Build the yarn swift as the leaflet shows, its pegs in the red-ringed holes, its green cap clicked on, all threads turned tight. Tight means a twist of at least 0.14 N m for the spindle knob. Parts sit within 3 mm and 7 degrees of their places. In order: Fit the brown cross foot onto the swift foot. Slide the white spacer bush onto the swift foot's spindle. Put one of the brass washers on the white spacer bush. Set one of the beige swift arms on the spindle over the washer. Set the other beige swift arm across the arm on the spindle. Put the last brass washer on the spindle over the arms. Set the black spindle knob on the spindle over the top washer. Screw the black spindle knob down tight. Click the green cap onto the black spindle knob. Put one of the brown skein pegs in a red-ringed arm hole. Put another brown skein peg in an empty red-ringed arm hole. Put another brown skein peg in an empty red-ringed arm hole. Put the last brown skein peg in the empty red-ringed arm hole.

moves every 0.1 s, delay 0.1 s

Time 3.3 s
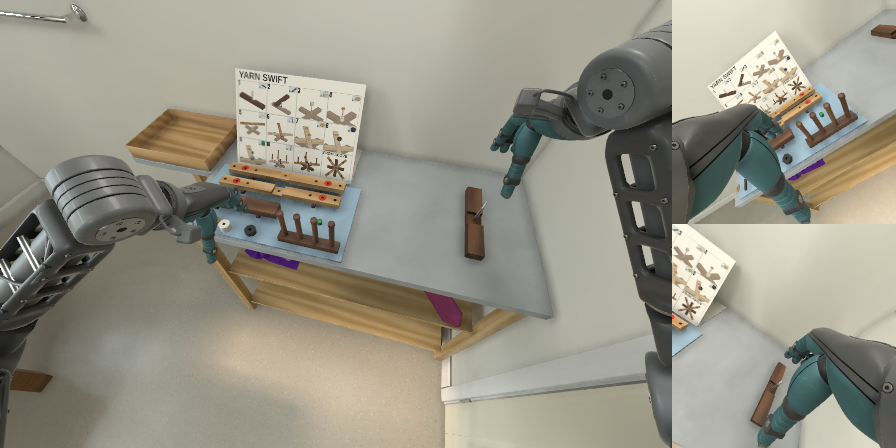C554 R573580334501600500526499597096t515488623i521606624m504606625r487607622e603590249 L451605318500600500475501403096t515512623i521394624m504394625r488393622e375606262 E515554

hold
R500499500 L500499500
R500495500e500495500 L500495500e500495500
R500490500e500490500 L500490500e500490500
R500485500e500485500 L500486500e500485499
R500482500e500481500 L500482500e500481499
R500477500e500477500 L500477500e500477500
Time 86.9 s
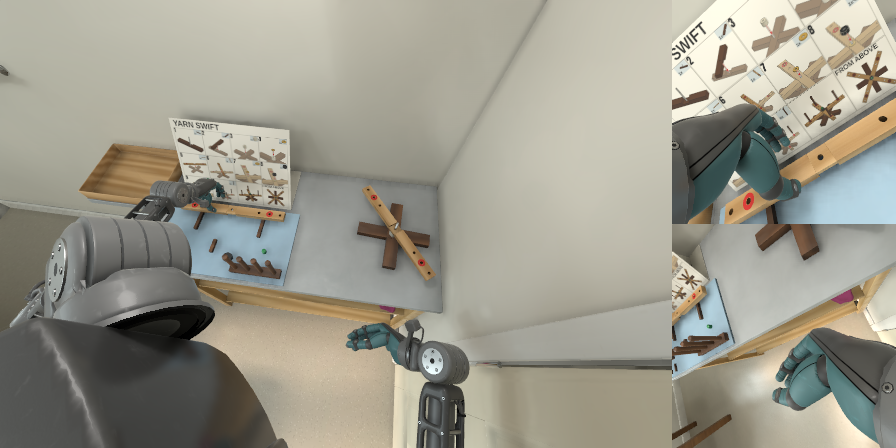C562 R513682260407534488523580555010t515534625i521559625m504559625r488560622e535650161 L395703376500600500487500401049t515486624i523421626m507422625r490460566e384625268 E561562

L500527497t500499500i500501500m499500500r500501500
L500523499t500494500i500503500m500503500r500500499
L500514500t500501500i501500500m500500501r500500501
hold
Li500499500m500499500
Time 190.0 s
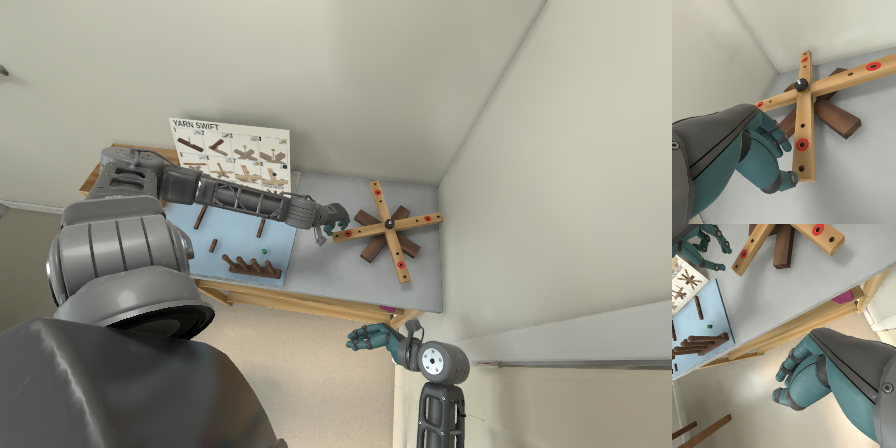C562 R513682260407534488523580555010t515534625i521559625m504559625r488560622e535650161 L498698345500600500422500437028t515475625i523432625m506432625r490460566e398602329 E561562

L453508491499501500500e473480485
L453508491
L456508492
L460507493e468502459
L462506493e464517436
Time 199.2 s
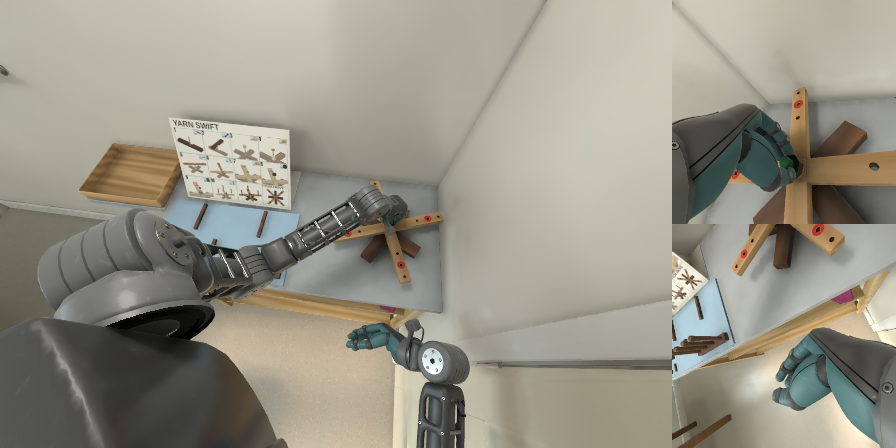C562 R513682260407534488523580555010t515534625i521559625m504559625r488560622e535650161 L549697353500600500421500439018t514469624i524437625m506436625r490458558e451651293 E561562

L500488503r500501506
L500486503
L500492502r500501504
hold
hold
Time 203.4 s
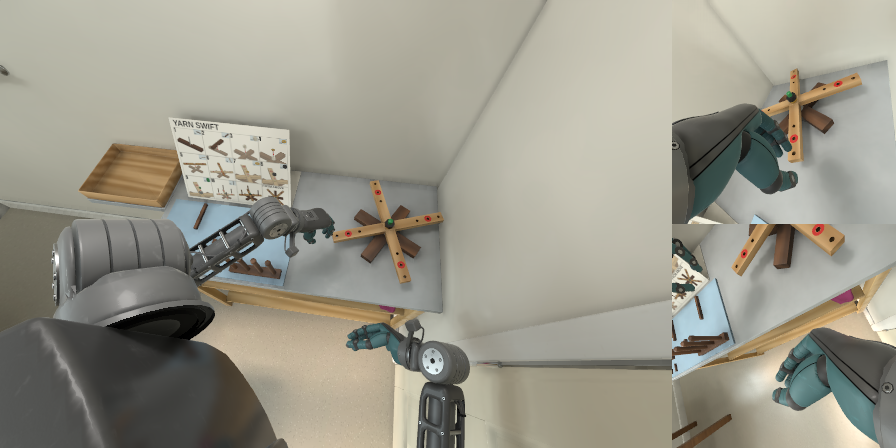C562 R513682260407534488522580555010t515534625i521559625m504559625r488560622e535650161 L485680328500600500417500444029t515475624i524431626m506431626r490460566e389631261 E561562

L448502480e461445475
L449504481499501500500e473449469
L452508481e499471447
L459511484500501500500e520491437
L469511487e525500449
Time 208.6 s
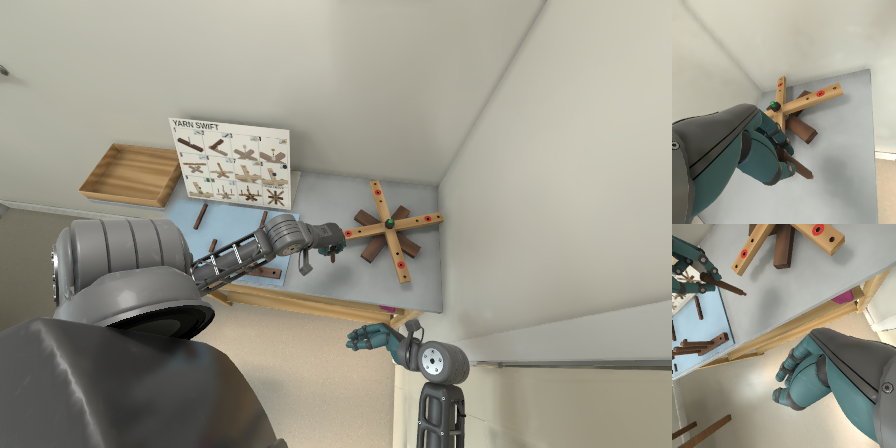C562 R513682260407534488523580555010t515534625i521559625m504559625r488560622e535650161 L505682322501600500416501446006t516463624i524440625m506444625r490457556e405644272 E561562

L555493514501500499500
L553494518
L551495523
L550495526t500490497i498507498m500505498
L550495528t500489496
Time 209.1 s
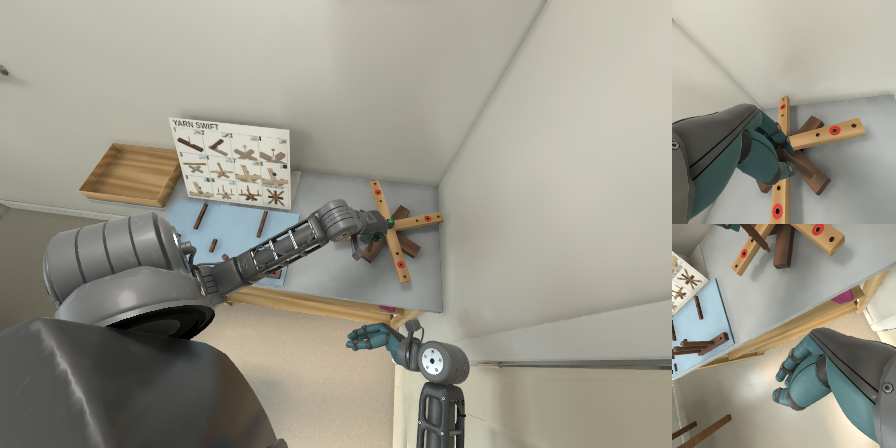C562 R513682260407534488523580555010t515534625i521559625m504559625r488560622e535650161 L534679331501600500416501446006t516463624i524440625m506444625r490457556e434652286 E561562

L549496529t501487495i498508497m500506497
L548496530501499499500
L548496530t501487496
L548496529i499508498
L548496530
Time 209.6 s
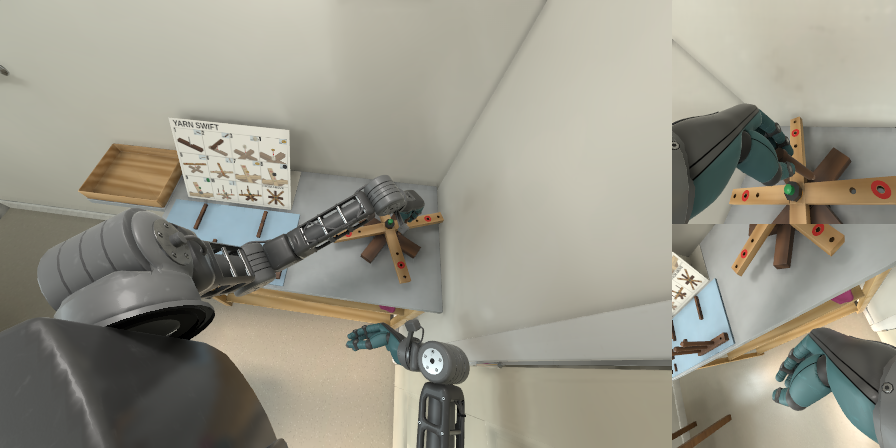C562 R513682260407534488523580555010t515534625i521559625m504559625r488560622e535650161 L557677345502600500416502445006t516463624i524440625m506444625r490457556e455650296 E561562

L548496529e544477524
L545497527e539474526
L533501522e529478519
L521505515
L510506506
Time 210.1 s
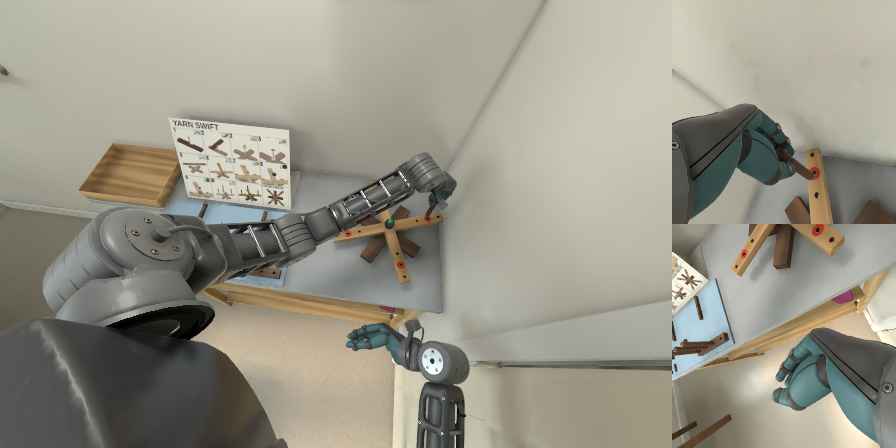C562 R513682260407534488523580555010t515534625i521559625m504559625r488560622e535650161 L581675359502600500416502445006t516463624i524441625m506444625r490457556e478638308 E561562

L503503501501500499500
hold
hold
hold
L500507498
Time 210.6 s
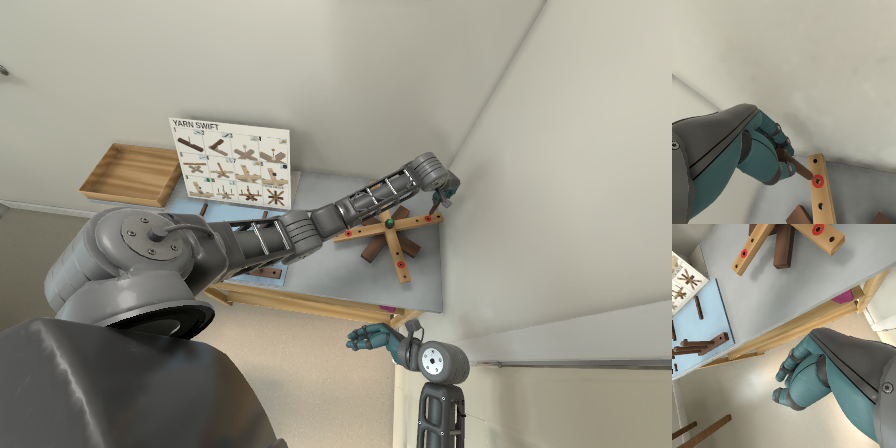C562 R513682260407534488523580555010t515534625i521559625m504559625r488560622e535650161 L583677361503600501416503445006t516463624i524441625m506444625r490457556e480637308 E561562

L500514497
L500514497
L500510500
L500507502
L501506502
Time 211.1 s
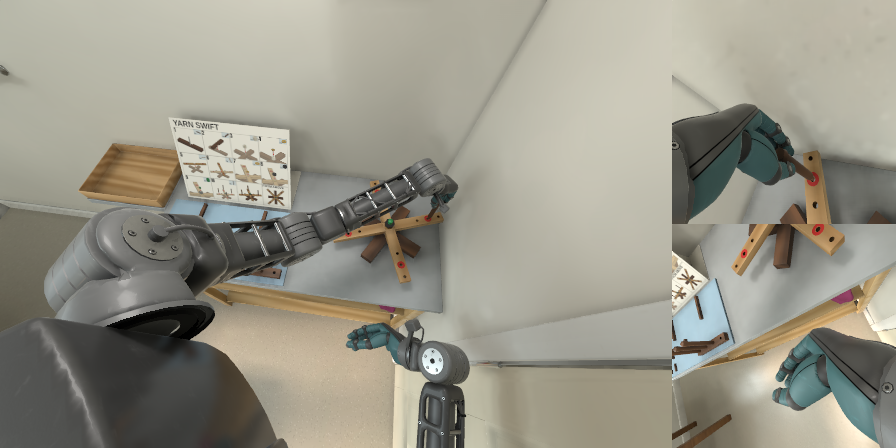C562 R513682260407534488523580555010t515534625i521559625m504559625r488560622e535650161 L583682360503600501416503445006t516463624i524441625m506444625r490457556e480637307 E561562

L503506501499500502500
L504506501499500504500e508492506
L505506501499500504500e508490509
L503507502499500504500e508490508
L502507501i498508497m500505498
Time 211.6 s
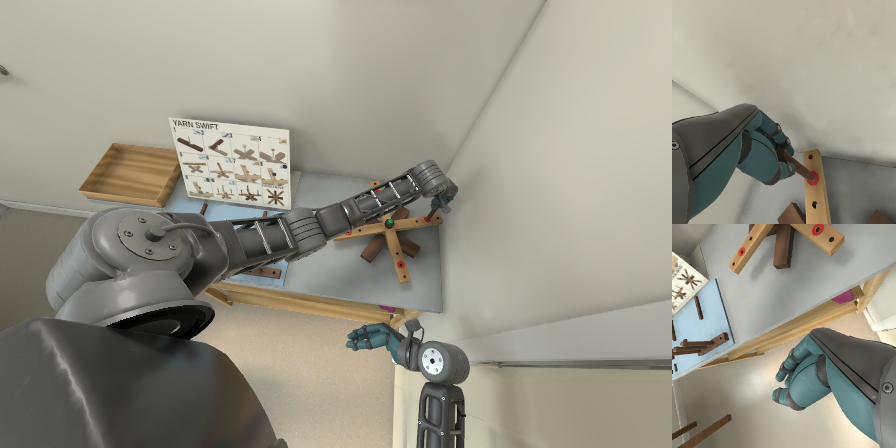C562 R513682260407534488523580555010t515534625i521559625m504559625r488560622e535650161 L585685361499600500416499445006t516463624i524441625m506444625r490457556e483634309 E561562

L501506501
hold
Lt500492497i498506498m500503499
Lt500490497i498507498
Lt500488496i498508497m500504498
L499502499t501489496i499507497
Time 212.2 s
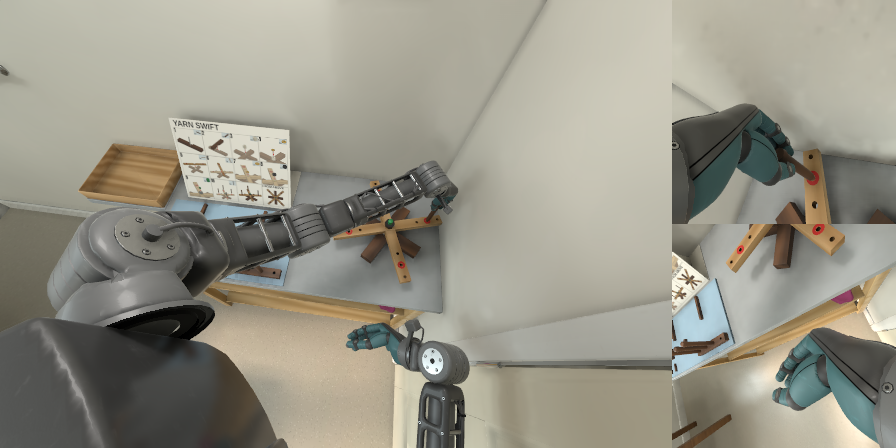C562 R513682260407534488523580555010t515534625i521559625m504559625r488560622e535650161 L586687361497600499416497446006t516464624i523441625m506444626r490457556e484633310 E561562

L499505499t501484494i498510496m499507497
L499508500t501482493
L499509500t502480492i498512496m499508496
L499508499t502479492m500508496
L498506499t502480492i498513495
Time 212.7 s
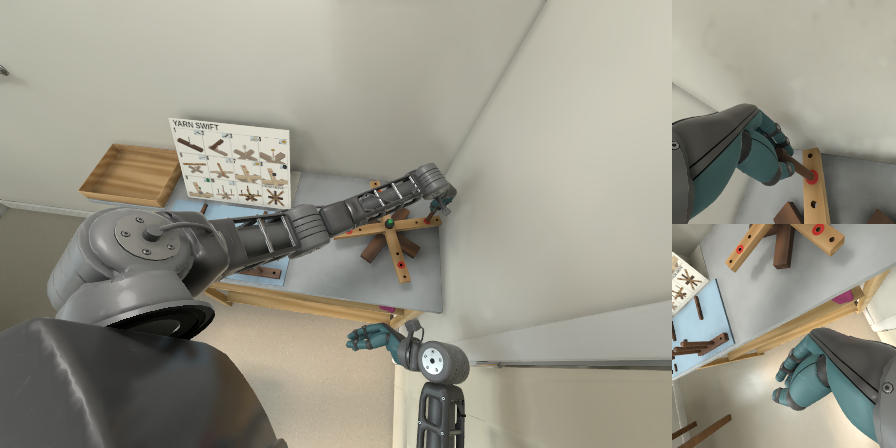C562 R513682260407534488523580555010t515534625i521559625m504559625r488560622e535650161 L585690361497600499416497446004t515462624i524440625m505445625r490457556e485633310 E561562

hold
L497499499501499499500
L497494499501500497500
L496492499501500496500
L496491499501500496500t501488496i498511496m500504498
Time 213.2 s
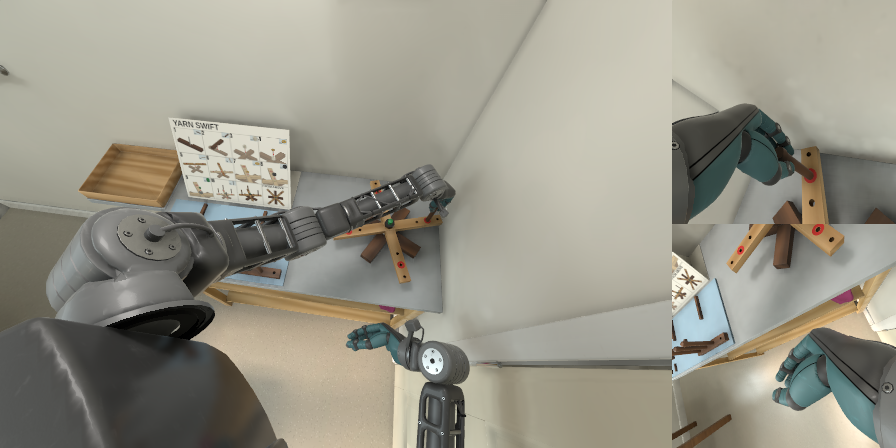C562 R513682260407534488523580555010t515534625i521559625m504559625r488560622e535650161 L584689361500600500416500445004t515462624i524440625m506445625r490457556e483635310 E561562

hold
L499498500
Lt501487495i497510496
hold
Lt501490497i498508498m500503499
Lt500496499i500503499m500501499
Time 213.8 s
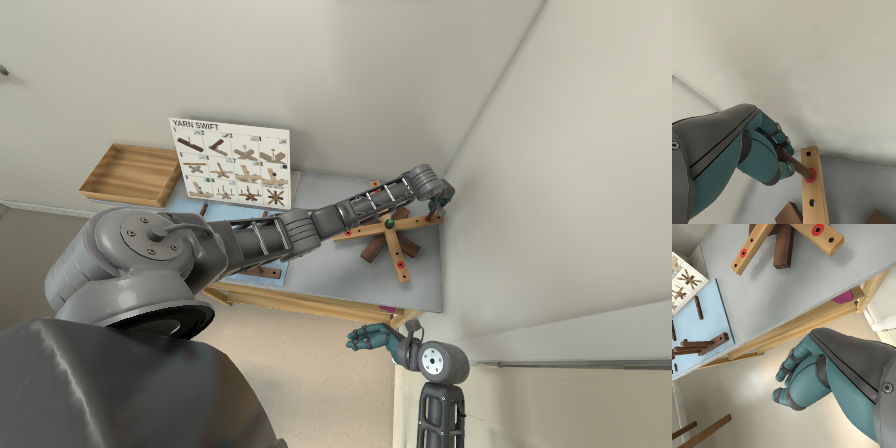C562 R513682260407534488523580555010t515534625i521559625m504559625r488560622e535650161 L584687360502600501416503445005t515463624i524440625m506445625r490457556e479636309 E561562

Lt500501500i501499500m500499500
Lt500503500i500497500m500497500
Lt500505500i500495500m500495500
Lt500511500i500490500m500486500r500502504
Lt500509500i499493500m500489500r500501505
Li499498500m500494500r500501505
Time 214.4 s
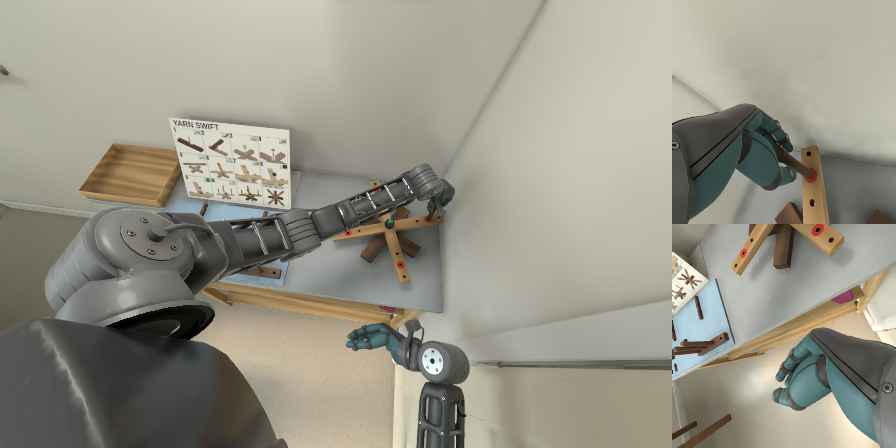C562 R513682260407534488523580555010t515534625i521559625m504559625r488560622e535650161 L584687361502600501416502445023t515471624i525432625m506434625r490459558e480636309 E561562

Li499501500r500501506
Lr500501505
L500498500
L500488500
L500475500r500500501
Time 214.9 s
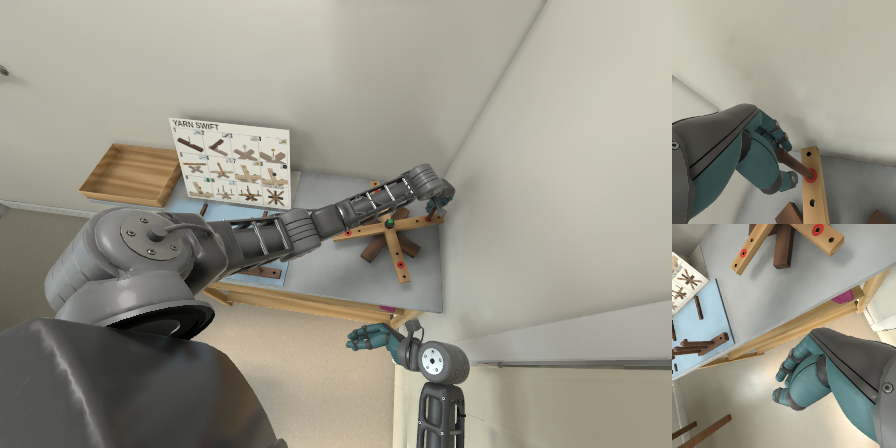C562 R513682260407534488523580555010t515534625i521559625m504559625r488560622e535650161 L584685360502600501416502445029t515475624i524431625m506432625r490460565e479636310 E561562

L498461500
L493456499
L475468496
L457485492499500500500
L446497490
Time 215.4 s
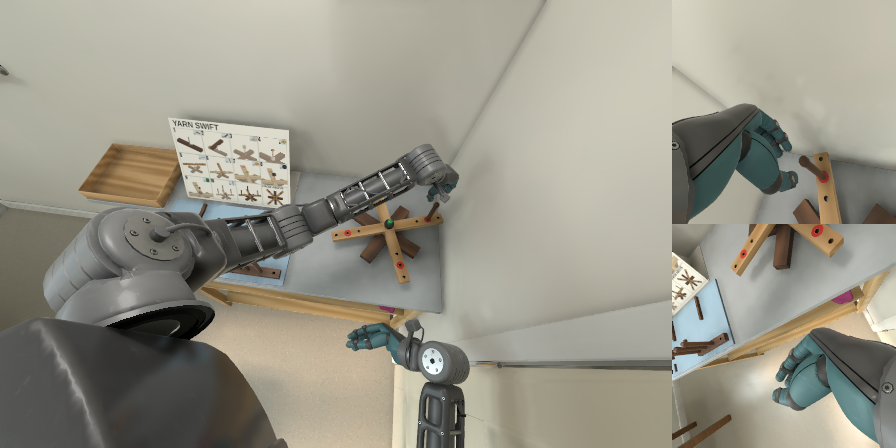C562 R513682260407534488523580555010t515534625i521559625m504559625r488560622e535650161 L577668359503600501416503445029t515475624i524431625m506432625r490460566e475637312 E561562

L445499490
L446500491
L446501491499501501500
L446502491
L446501491
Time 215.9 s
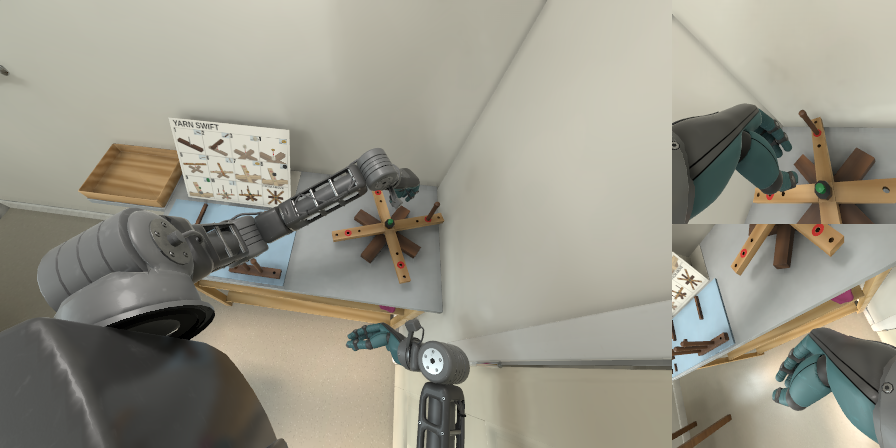C562 R513682260407534488522580555010t515534625i521559625m504559625r488560622e535650161 L545668354503600501416503446029t515475624i524431625m506432625r490460566e442645309 E561562

L446501490
L446500491499500501500
L446500491
L446500491
L446501491
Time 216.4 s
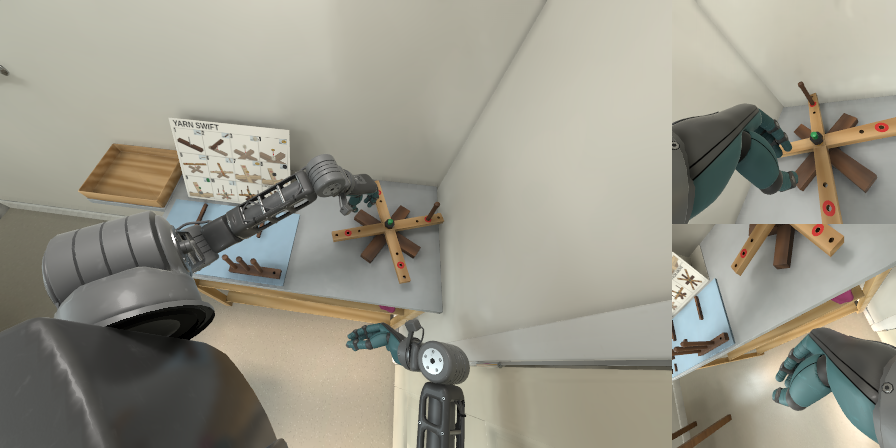C562 R513682260407534488523580555010t515534625i521559625m504559625r488560622e535650161 L516668349502600501416502446029t515475624i524431625m506432625r490460566e414642300 E561562

L446501491e456486471
L447500492e458485467
L447500491e460481465
L447501490e462477463
L447503489499500501500e466475459
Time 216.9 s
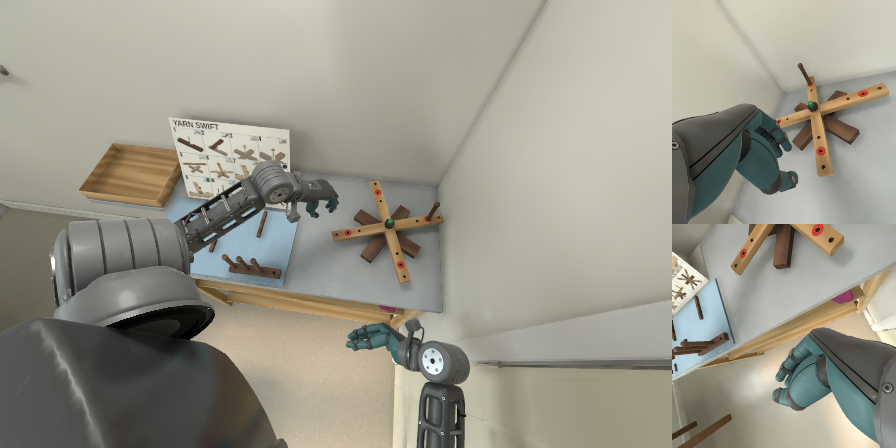C562 R513682260407534488522580555010t515534625i521559625m504559625r488560622e535650161 L490668345502600501416502446029t515475624i524431625m506432625r490460566e395635286 E561562

L448506485e470473456
L450509482e479478447
L453513477e489482441
L456516473e491476444
L458520471e490468451
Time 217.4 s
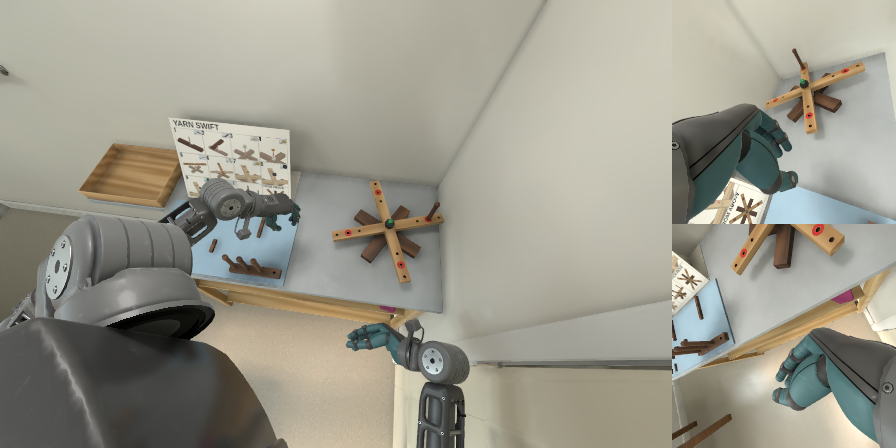C562 R513682260407534488523580555010t515534625i521559625m504559625r488560622e535650161 L461673333501600500416501446029t515475624i524431625m506432625r490460566e381620254 E561562

L459521470e494467455
L462521470e509480450
L465520471e523493447
L472517476e525499457
L479512483500501501500e519500472
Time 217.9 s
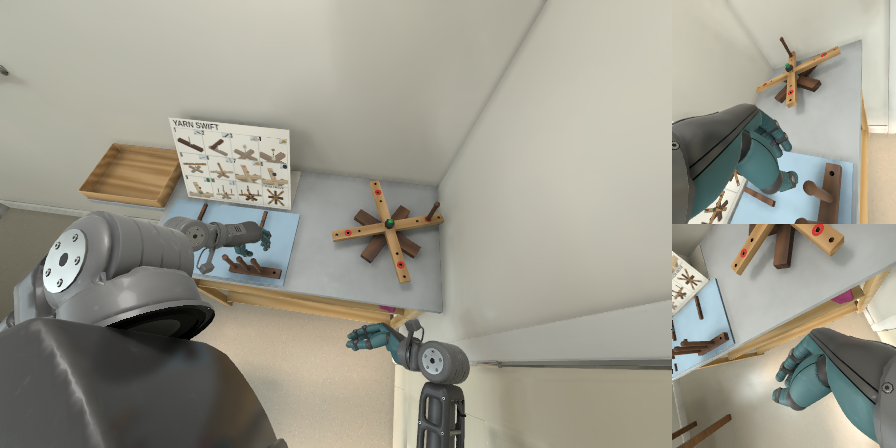C562 R513682260407534488523580555010t515534625i521559625m504559625r488560622e535650161 L442684318501600500416501446029t515475624i524431625m506432625r490460566e386610229 E561562

L489506492e510500486
L497502498
L500500500
hold
L500502500t500501500
L500512499t500495499i500503499m500502499r500500499e498501504
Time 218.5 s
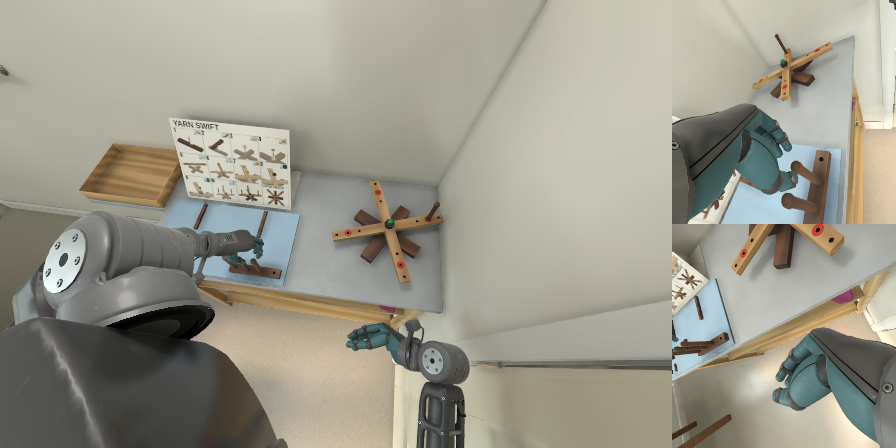C562 R513682260407534488523580555010t515534625i521559625m504559625r488560622e535650161 L439685316500600500415500447029t515475624i524431625m506432625r490460566e389610225 E561562

L500522499t500498500i500502500m500502500r499500500e494501508
L500526499t500493499i500503500m500503500r500500499e492502512
L500524499t501486497i499506499m500506499r500500497e493502512
L500515499t500498500i500501500m500501500r501500500e495500508
Lt500506502i500497501m500498501r500500502
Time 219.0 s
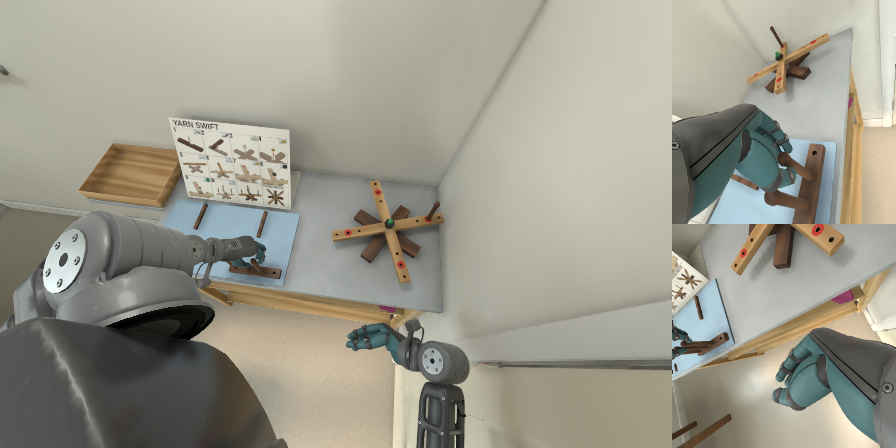C562 R513682260407534488523580555010t515534625i521559625m504559625r488560622e535650161 L439695316500600500415500447016t515467623i523436625m506436624r490460565e386611230 E561562

Lt499509502r500500502
Li500498500
hold
hold
hold
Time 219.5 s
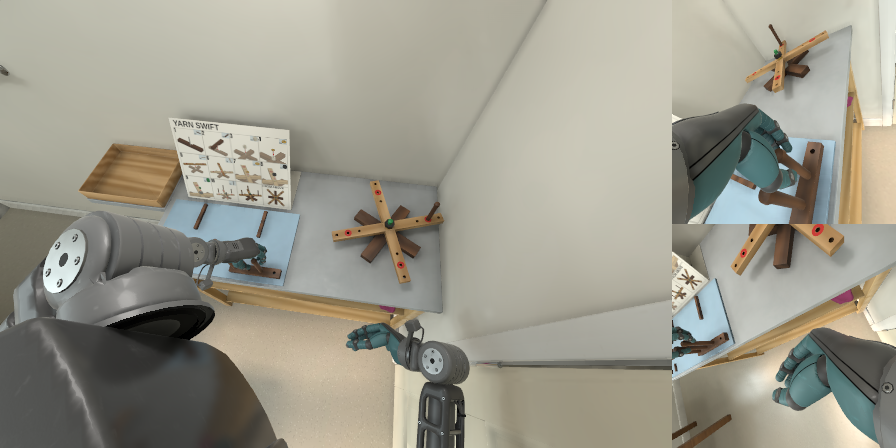C562 R513682260407534488523580555010t515534625i521559625m504559625r488560622e535650161 L439697316500600500415500447024t515473624i523433625m506434625r490460566e386611230 E561562

hold
hold
hold
hold
hold
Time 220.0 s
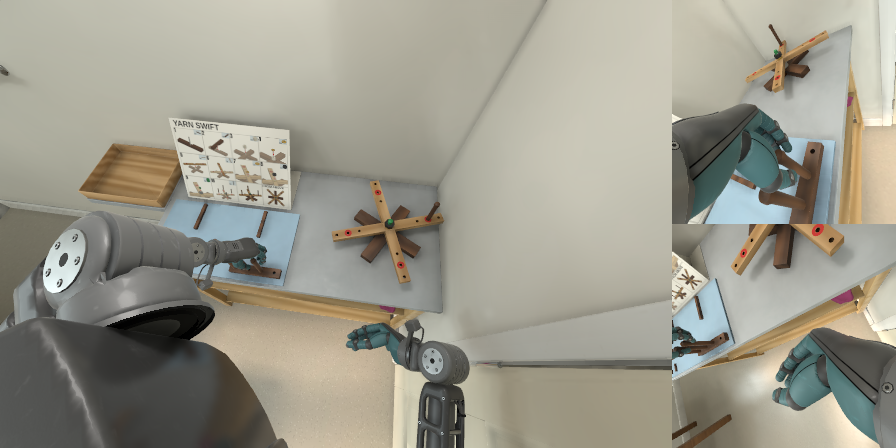C562 R513682260407534488523580555010t515534625i521559625m504559625r488560622e535650161 L439697316500600500415500447024t515473624i524433625m506434625r490460566e386611230 E561562

hold
hold
Lt500495500i500504500m500505500
L500500500500499500500
Lt500495500i500504500m500505500
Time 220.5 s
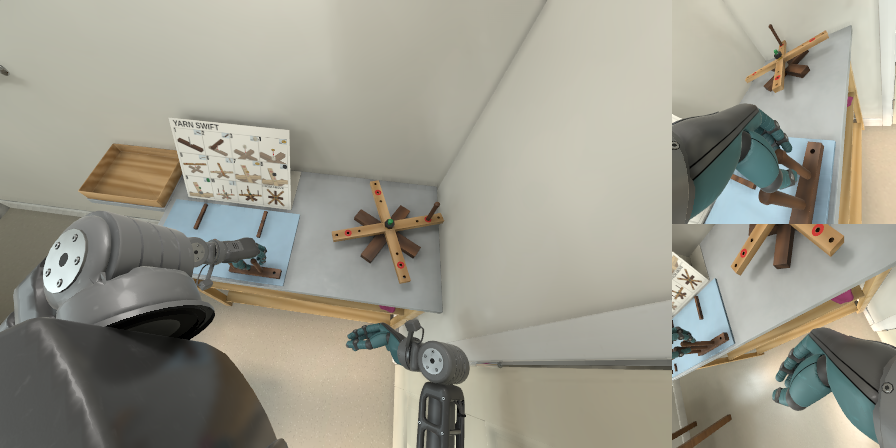C562 R513682260407534488523580555010t515534625i521559625m504559625r488560622e535650161 L439697316500600500415500447020t515471624i524435625m506436626r490460566e386611230 E561562

L500500500500500500500t500496500i500504500m500505500
Lt500496500i500504500m500505500
L500501500t500496500i500504500m500506500
L500501500t500501500i500504500m500501499
Lt500499500i500501500m500501499
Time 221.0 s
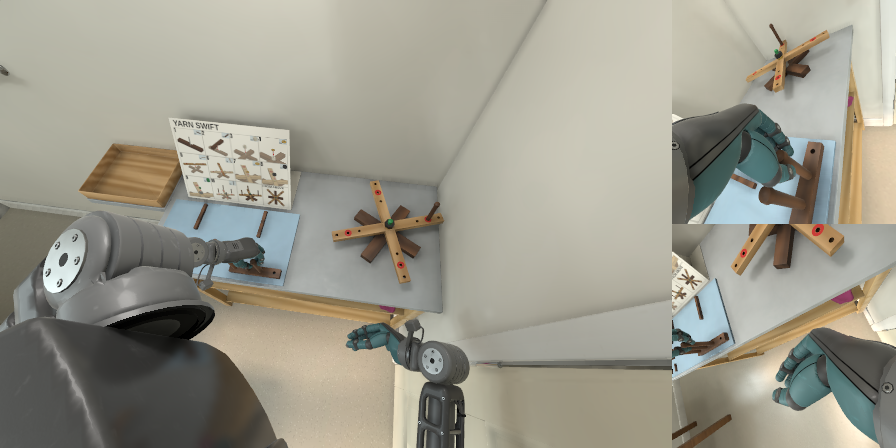C562 R513682260407534488523580555010t515534625i521559625m504559625r488560622e535650161 L439697316500600500416500446009t515466625i524441625m506443626r490460566e386611230 E561562

Lt500493498i500502499m500503498r500500499
L500499500t501487496i499503498m500505498r500500497
L500493500t501489496e502499497
L500486501i499505498r500500497e504499493
L500483501t501492497r500500497e505499491
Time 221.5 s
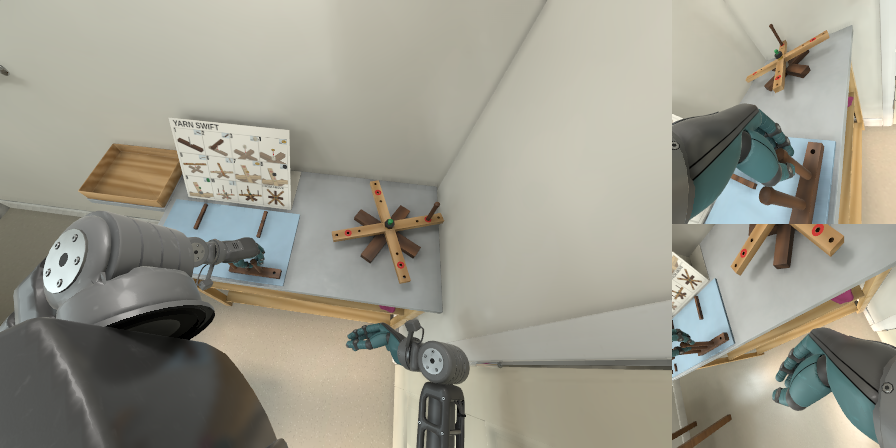C562 R513682260407534488523580555010t515534625i521559625m504559625r488560622e535650161 L439696316500600500416500446007t515464624i524441625m506444625r490460564e386611230 E561562

L500484500t501491498e506500492
L500490500r500500497
hold
L500500500r500499497
hold
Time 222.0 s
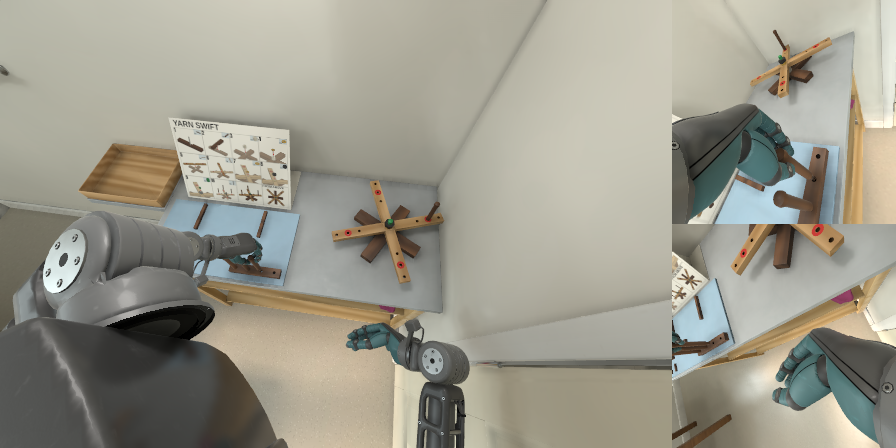C562 R513682260407534488523580555010t515534625i521559625m504559625r488560622e535650161 L439690316500600500416500446007t515464624i524441625m506444625r490460559e388611227 E561562

hold
Lr500499499
L505499504e496501506
L515497511e490504518
L527495519500499500500r500499499e485508531
L536494525e488517539
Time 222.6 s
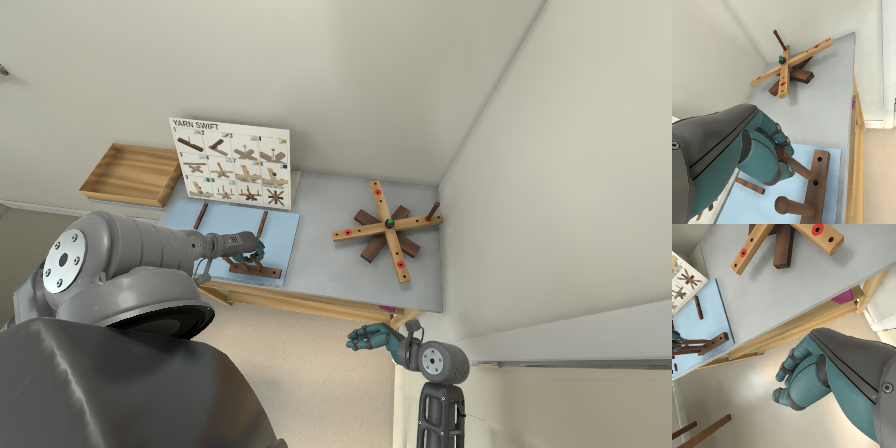C562 R513682260407534488523580555010t515534625i521559625m504559625r488560622e535650161 L443689319500600500416500446007t515464624i524441625m506444625r490458557e385612234 E561562

L542493529500499500500e498528541
L544492531500498500500e510536539
L544491531e519539537
L544492531500498500500e516533544
L544492531e514527550
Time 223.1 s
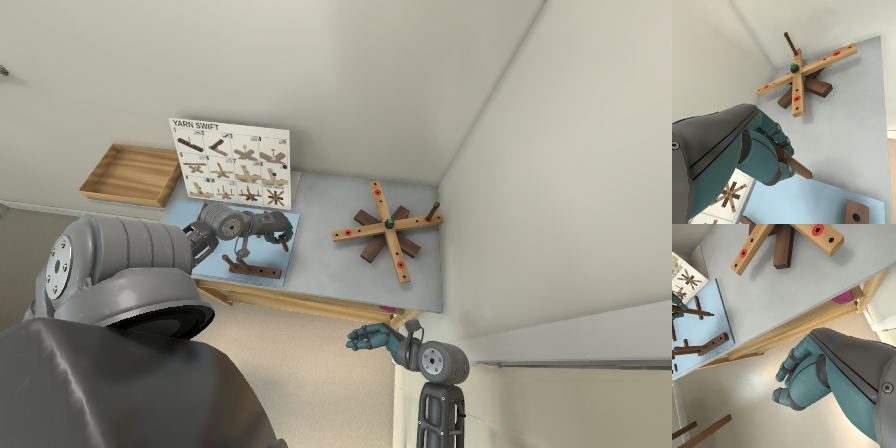C562 R513682260407534488523580555010t515534625i521559625m504559625r488560622e535650161 L463686333500600499417500444007t515464624i524441625m506444625r490457556e388627251 E561562

L544492531501498500500e520525549
L544492531e528526544
L544493530500498499500e533524542
L544493531e535520541
L544493531500498500500
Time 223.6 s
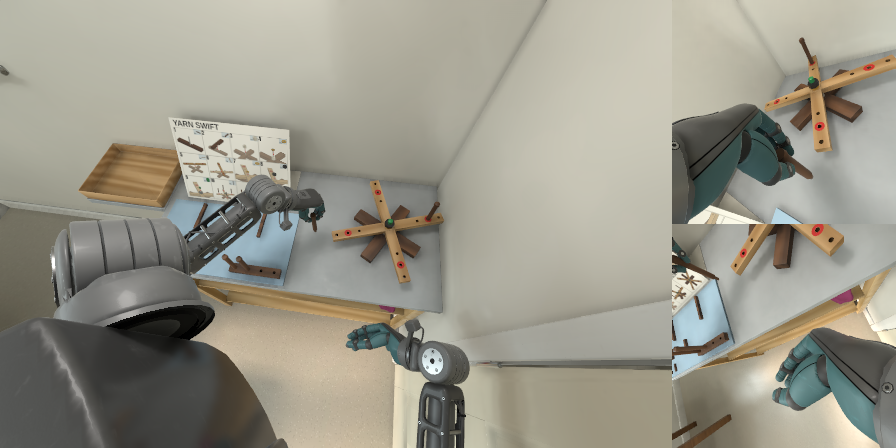C562 R513682260407534488523580555010t515534625i521559625m504559625r488560622e535650161 L489681351500600499420500441007t515464624i524441625m506444625r490457556e404642280 E561562

L544494531501498500500t501490497i498506499m500504499
L544495531501498500500t501489496i498507498
L543495531t501488496m500505498
L544495531500498500500t501487495i499508497m500506497
L544495531
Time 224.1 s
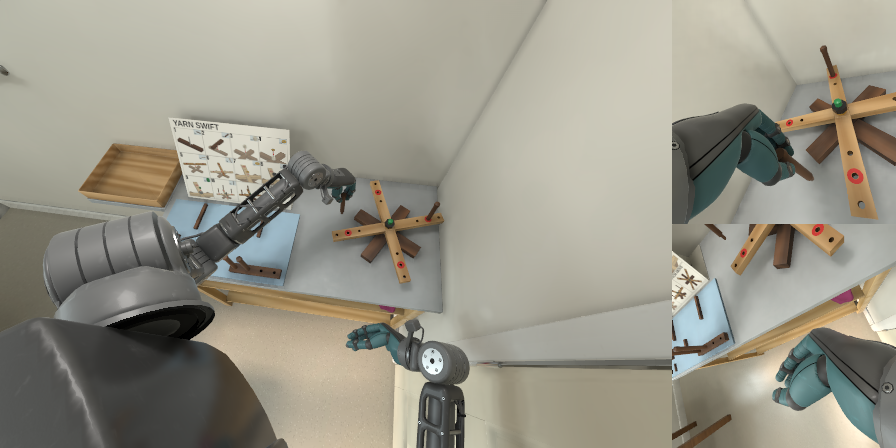C562 R513682260407534488523580555010t515534625i521559625m504559625r488560622e535650161 L510678366500600499421500439006t515463624i523441625m506444626r490457556e421646296 E561562

L544495531501498499500
L543496531501498499500
L542497530
L537499526501498500500
L528502520
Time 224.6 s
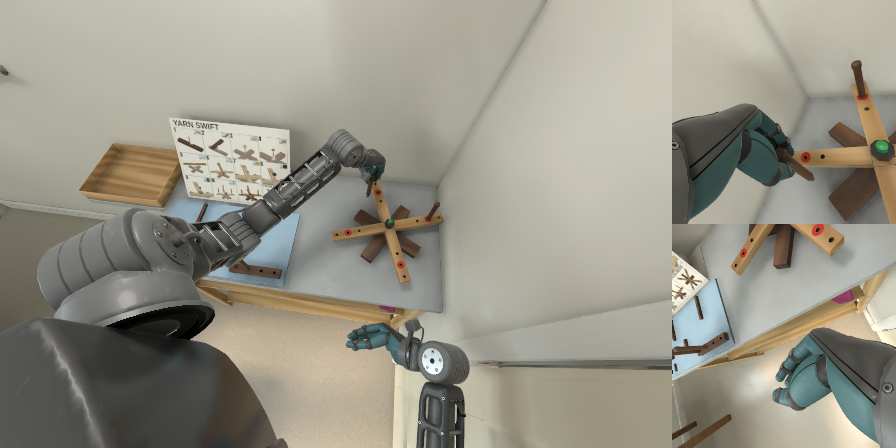C562 R513682260407534488523580555010t515534625i521559625m504559625r488560622e535650161 L533676382501600499423500436006t516464624i524441625m506444625r490457556e445643312 E561562

L517504511
L506503505
hold
hold
hold
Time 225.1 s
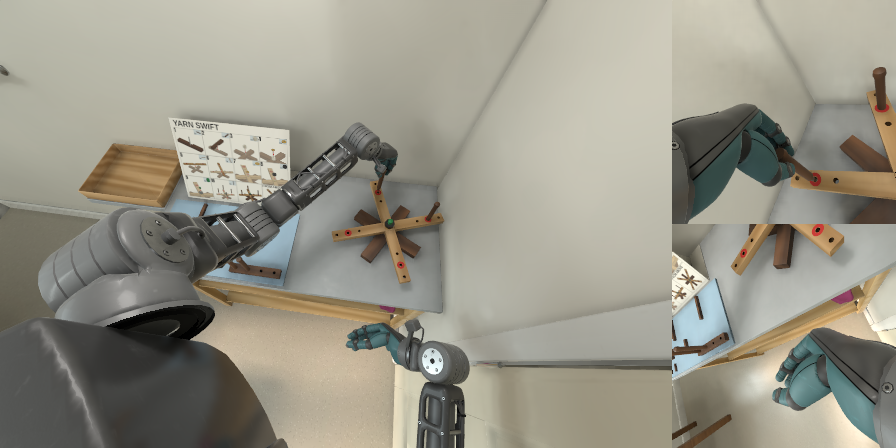C562 R513682260407534488523580555010t515534625i521559625m504559625r488560622e535650161 L541677388501600500424500435006t516464624i524441625m506444625r490457556e454641315 E561562

L500506498502500498500
L499512498503500496500
L499513498
L500509501501500499500
L501506503
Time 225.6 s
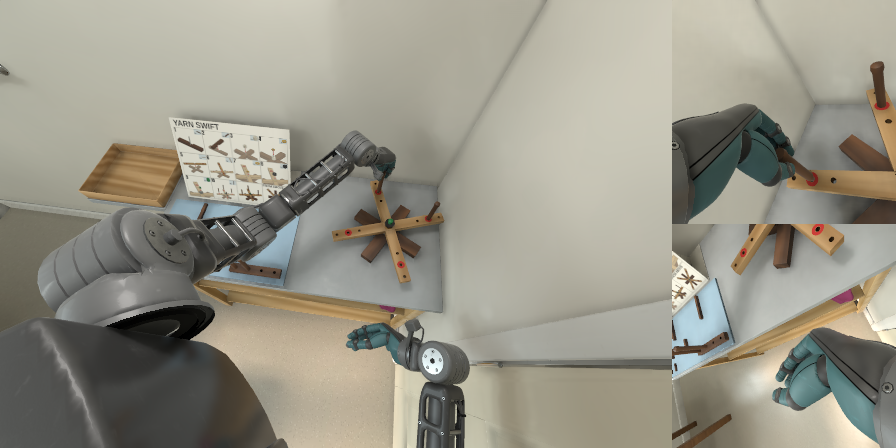C562 R513682260407534488522580555010t515534625i521559625m504559625r488560622e535650161 L541681388504600502424505435006t516464624i524441625m506444625r490457556e452642313 E561562

L500506503
L500506503498500500500
L499507504496500499500
L499507505496500499500
L499507504496500500500
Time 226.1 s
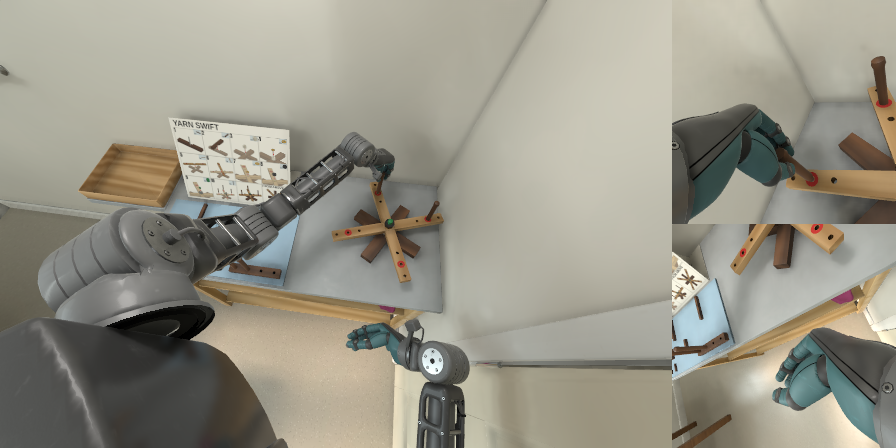C562 R513682260407534488523580555010t515534625i521559625m504559625r488560622e535650161 L541685390505600499424503435006t516464624i524441625m506444625r490457556e454641314 E561562

L499507502
L500506501
hold
L500502499
hold
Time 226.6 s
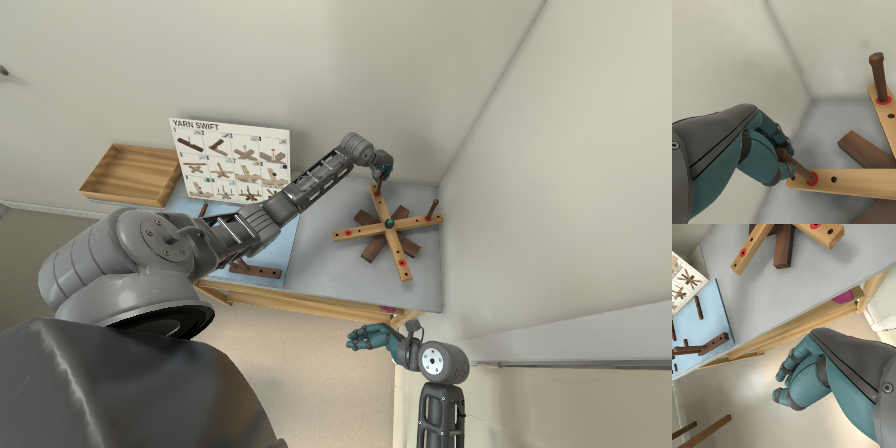C562 R513682260407534488523580555010t515534625i521559625m504559625r488560622e535650161 L541687390505600496424502435006t516463624i524441625m506444625r490457556e454641315 E561562

hold
L500504500t502485495i498510497
L500508499t502480492i497512495m499508496
L500509499
L500509498t502480492
hold
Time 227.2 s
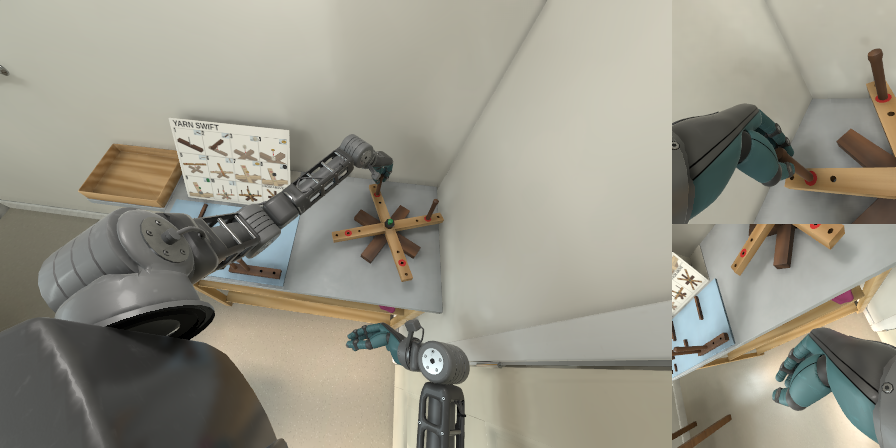C562 R513682260407534488523580555010t515534625i521559625m504559625r488560622e535650161 L541690390505600497424502435005t515463624i523441625m506444625r490457556e455641314 E561562

Li498513495m500508497
L500498498502499500500
L500493496503499500500
L500491495504500501500t502483494i498511496m500506497
L501492496504500501500t502487496i498510497m500505498
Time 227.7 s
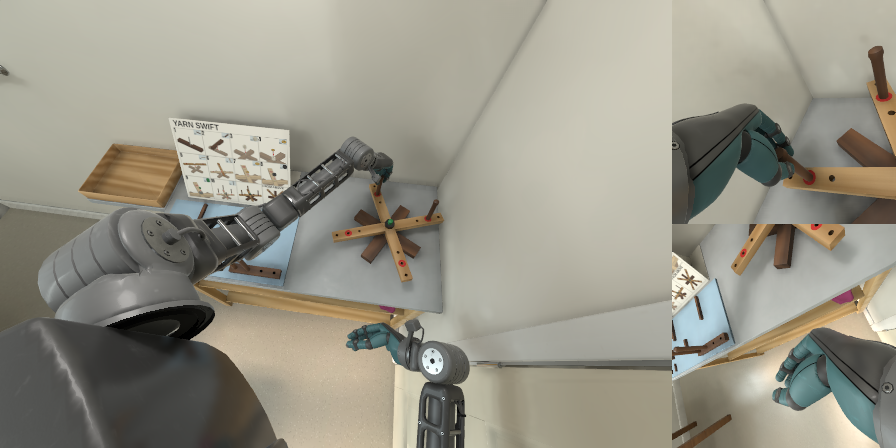C562 R513682260407534488523580555010t515534625i521559625m504559625r488560622e535650161 L541689389505600500425503434005t515463624i524441625m506445625r490457556e453642313 E561562

L501495498
Lt502486495
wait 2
Lt501493498i499505498m500502499
Lt500501500i500501500m500501500
Lt500502500i500498500m500498500
Lt500504500i500496500m500496500
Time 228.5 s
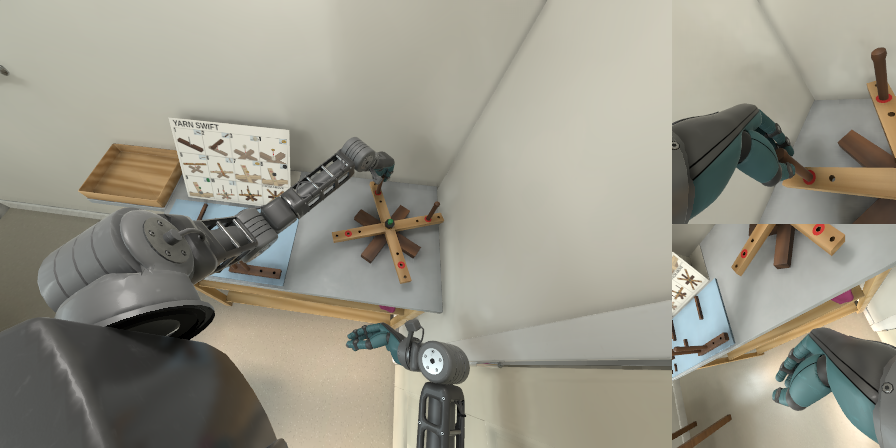C562 R513682260407534488523580555010t515534625i521559625m504559625r488560622e535650161 L541687389504600502425505434009t515466624i524440626m506444626r490457556e453643313 E561562

Lt500510500i500490500m500487500r500501502
Li500490500m500487500r500501505
Lt500506500i500495500m500492500r500501505
Lr500501506
Li500501500r500501505
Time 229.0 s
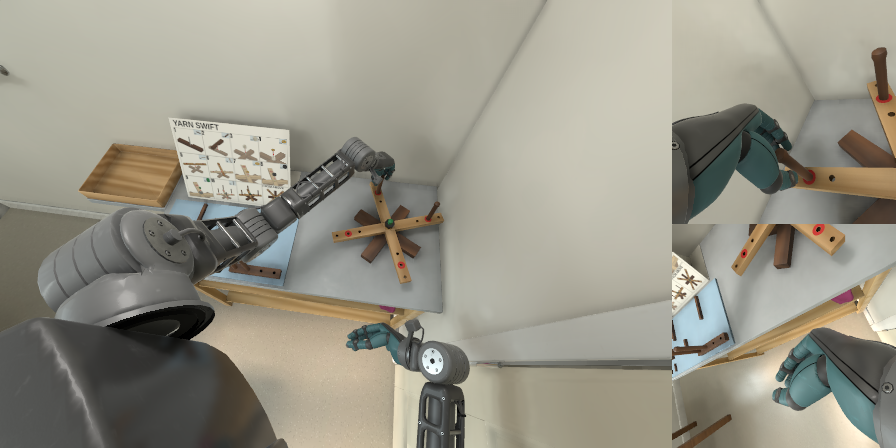C562 R513682260407534488523580555010t515534625i521559625m504559625r488560622e535650161 L541687389504600502425505434029t515475624i524430626m506431626r490459562e453642313 E561562

Li500501500m501501500r500501504
L500493500
L500480500
L499466500
L496456498
